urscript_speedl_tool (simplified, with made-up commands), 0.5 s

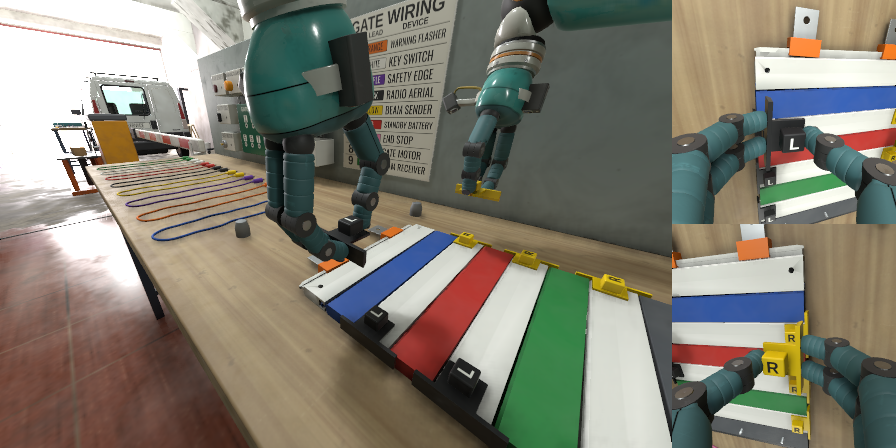R 205 91 348, -20 96 -18, 70 27 66, 25, tips 0 -22 146, 12 20 146, -12 20 146. L 8 91 196, 20 96 18, 71 -27 66, 24, tips 0 21 145, 12 -20 147, -12 -20 146. Base. Head 0 24. Camera 1055, 0 41 91, 100 0 0

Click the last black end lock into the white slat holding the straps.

right: speedl(in_tool([0.000, 0.000, 0.000, 0.00, 0.00, 0.00]), a=5)
right: rq_move(236)
right: set_thumb([0.000, 0.000, 0.000])
right: set_index([0.000, 0.000, 0.000])
right: set_middle([0.000, 0.000, 0.000])
left: speedl(in_tool([0.000, 0.000, 0.000, 0.00, 0.00, 0.00]), a=5)
left: rq_move(235)
left: set_thumb([0.000, 0.000, 0.000])
left: set_index([0.000, 0.000, 0.000])
left: set_middle([0.000, 0.000, 0.000])
set_base([0.021, 0.017, 0.059])
set_head([0.00, 0.00])
